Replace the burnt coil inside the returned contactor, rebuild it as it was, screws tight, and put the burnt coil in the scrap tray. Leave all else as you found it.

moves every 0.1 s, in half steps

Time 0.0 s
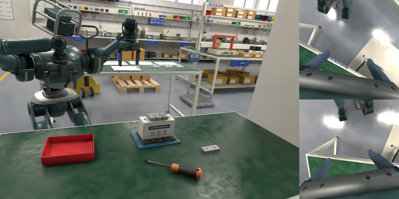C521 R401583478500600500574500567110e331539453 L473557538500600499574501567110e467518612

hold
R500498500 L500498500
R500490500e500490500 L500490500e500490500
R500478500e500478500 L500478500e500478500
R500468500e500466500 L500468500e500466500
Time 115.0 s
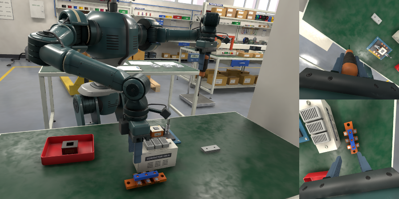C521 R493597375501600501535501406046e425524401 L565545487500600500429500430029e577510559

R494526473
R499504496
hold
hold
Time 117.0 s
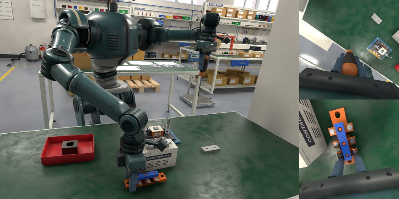C521 R493618371500600499536500407030e431535404 L565545487500600500429500430029e577510559

hold
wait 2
R500470500
R499438502
R503406509
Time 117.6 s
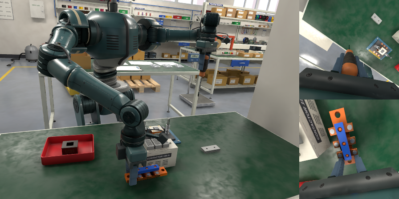C521 R492609372499600499536500407030e429532403 L565545487500600500429500430029e577510559

R503392524
R507396557
R511418592
R515452614
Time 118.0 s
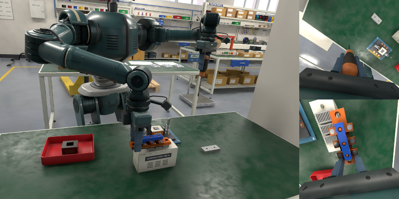C521 R494591383500600499536499407030e423522400 L565545487500600500429500430029e577510559

R514484616e504484499
R512498602e510494501
R510498587e512498502
R511500592
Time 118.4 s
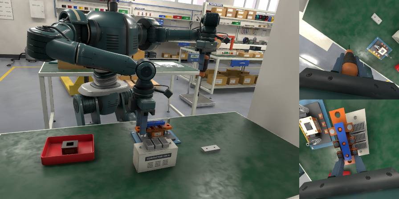C521 R497589408499600499536499407030e424520400 L565545487500600500429500430029e577510559

R515498607
R517500627502500501500
R516504631
R511516600
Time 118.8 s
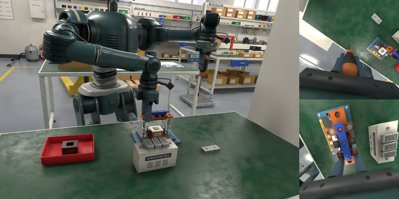C521 R501590434499600499536499407030e434521402 L565545487500600500429500430029e577510559

R506524561
R502516526
R502504507
hold
hold
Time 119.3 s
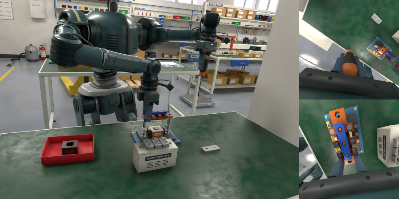C521 R502593439499600499536500407030e438524404 L565545487500600500429500430029e577510559

R500498500
hold
R500500500
R500502500501500498500
R500504500
R500508500
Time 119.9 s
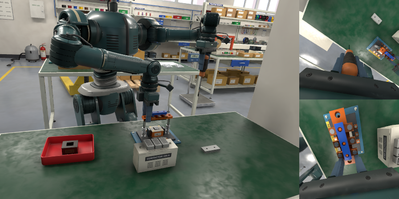C521 R502594439499600500536500407030e438524404 L565545487500600500429500430029e577510559

R500512500501500498500
R499514502
R500510500
R500506500
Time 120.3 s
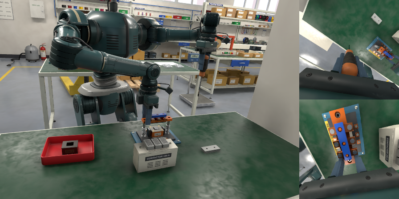C521 R502597439500600500536500407030e438526404 L565545487500600500429500430029e577510559

hold
hold
hold
R500514500
R500528500
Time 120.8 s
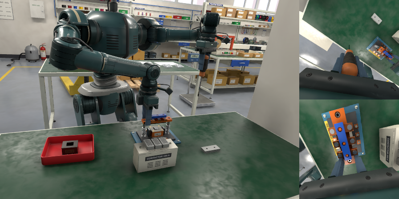C521 R502599439500600500536500407030e438527404 L565545487500600500429500430029e577510559

R500530500
R500522500
R500512500
hold
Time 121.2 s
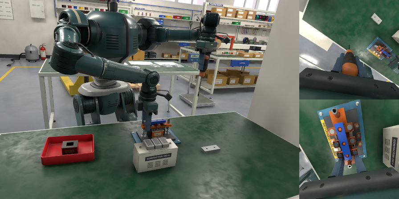C521 R502604439500600500536500407030e438530405 L565545487500600500429500430029e577510559

hold
R499502502500500500516
hold
hold
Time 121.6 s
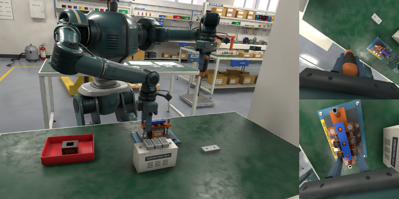C521 R502604439500600499536499407044e438530405 L565545487500600500429500430029e577510559

hold
hold
hold
R501486498
R501460498
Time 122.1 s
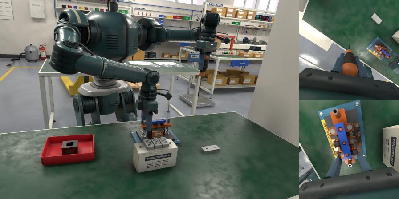C521 R502602439500600500536500407046e438529405 L565545487500600500429500430029e577510559

R502440488
R504432468
R507444445500500500534
R510468428
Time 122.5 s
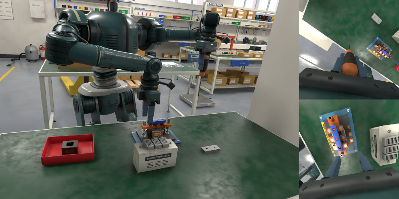C521 R503589430500600500536499407055e435523403 L565545487500600500429500430029e577510559

R512484414
R514490402
R514488395500502500500e489488496
R513486397e496488499
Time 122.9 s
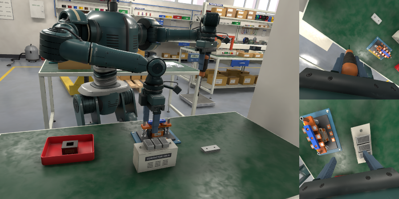C521 R505587409500600500535500406080e432520402 L565545487500600500429500430029e577510559

R512490416e502494501
R508494442e504498501
R505496470e502496501
R503498490
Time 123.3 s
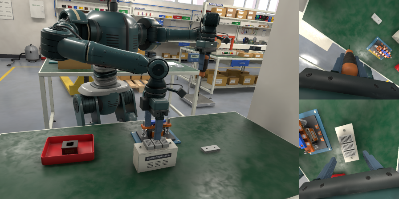C521 R507585398500600500535500406080e433519402 L565545487500600500429500430029e577510559

R501500498
hold
hold
R500514500
R500530500
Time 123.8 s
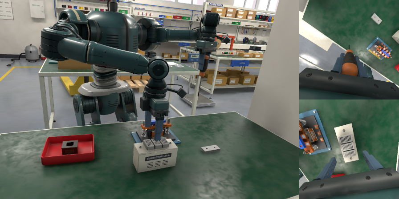C521 R507586398500600500535500406080e433520402 L565545487500600500429500430029e577510559

R500548500
R500556500
R500556500
R500550500
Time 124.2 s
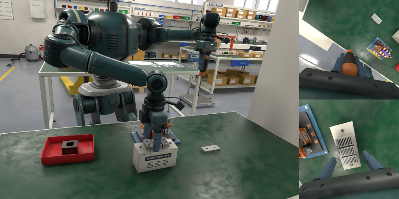C521 R507596398500600500535500406080e434525403 L565545487500600500429500430029e577510559

R500536500
R500520500
R500508500
hold
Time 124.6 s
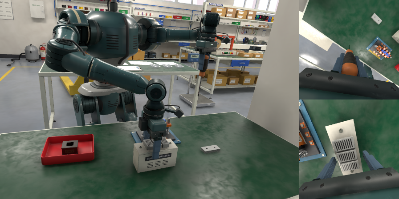C521 R507603398500600500535500406080e435528403 L565545487500600500429500430029e577510559

hold
R500500500500500500473
hold
hold
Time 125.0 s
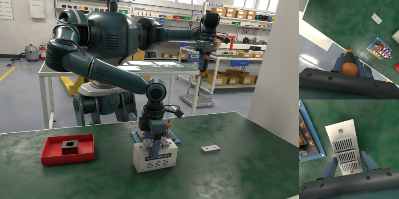C521 R507603398500600500535500406064e435528403 L565545487500600500429500430029e577510559

hold
hold
hold
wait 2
R500470500
